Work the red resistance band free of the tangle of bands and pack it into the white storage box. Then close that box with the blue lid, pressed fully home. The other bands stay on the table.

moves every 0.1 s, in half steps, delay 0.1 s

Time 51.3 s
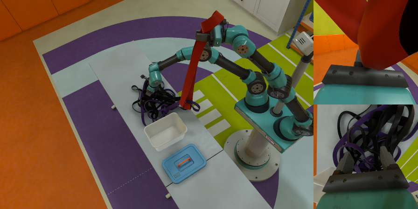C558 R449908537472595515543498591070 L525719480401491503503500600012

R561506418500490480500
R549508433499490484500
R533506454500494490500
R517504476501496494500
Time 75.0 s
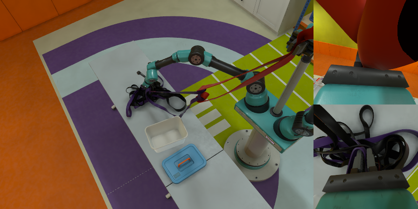C558 R431929567457588520542500591010 L604677409428469438434500575011

hold
hold
hold
hold
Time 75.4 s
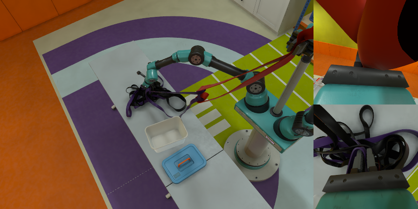C558 R431929567457588520542500591010 L604677409428469438434500575011

hold
hold
hold
hold
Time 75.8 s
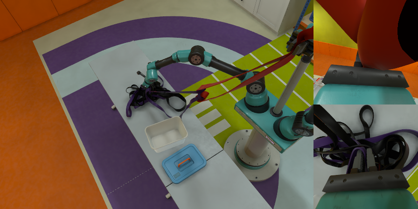C558 R431929567457588520542500591010 L604677409428469438434500575011

R498510502 L509496492500496502500
R498516502 L518496486500494502500
R496520501500502498500 L519496484498494500500
R496522501 L519498482498492500500
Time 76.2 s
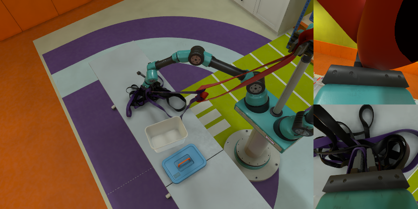C558 R431930567457588520542500591010 L605677407430469436433499574011

R498524500500502498500 L519498482500492500500
R498520502 L521496481500492500500
R496522503500502498500 L519496482498492500500
R496524503 L519498482498492502500
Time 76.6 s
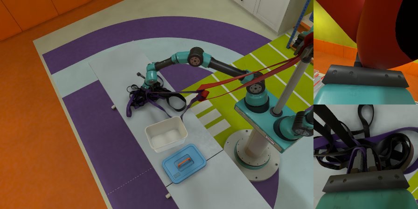C558 R430934567459589519543500590010 L609677404433470433429500571012

R496526501500502498500 L521498481500494502500
R496526501 L521496481500494500500
R496526503500504500500 L521496481498492500500
R496524503500504500500 L521496481498492500500
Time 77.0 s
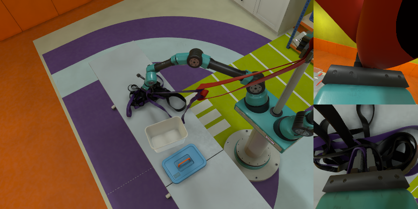C558 R430938567460590519544500590010 L612677401435470430427500568012

R496520503 L521496481500492500500
R498514502500502500500 L521496481500492502500
L521496481498492502500
R498512500 L519496482498492500500
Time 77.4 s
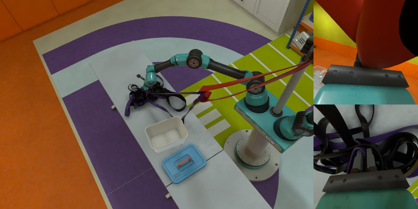C558 R430939567461590519544501590010 L616677397439470427423500564012

L512496487
hold
hold
hold
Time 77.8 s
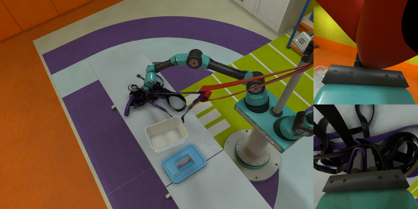C558 R430939567461590519544501590010 L618677395441470425422500562012

hold
hold
hold
hold
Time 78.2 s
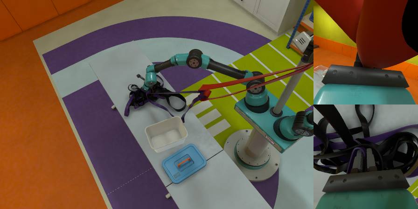C558 R430939567461590519544501590010 L618677395441470425422500562012

hold
hold
hold
hold
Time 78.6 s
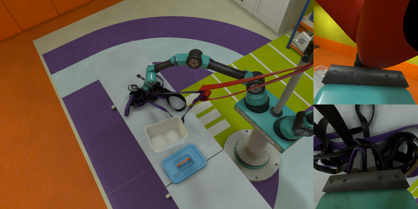C558 R430939567461590519544501590010 L618677395441470425422500562012

hold
hold
hold
L495498503500508500500
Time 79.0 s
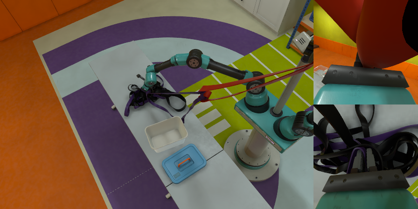C558 R430939567461590519544501590010 L618677395441470425422500562012

L486500511500520500500
L479502515500528500500
L477504517502534498500
L475506519502536498500
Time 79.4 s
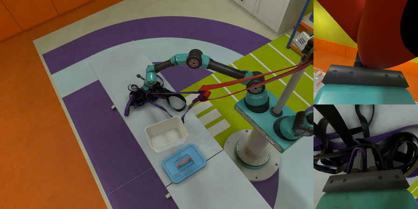C558 R430939567461590519544501590010 L615678398431471434431500572012

L475506519502536498500
L473506520502536498500
R500508500 L473506520502534498500
R503494495500504498500 L466508525500524498500
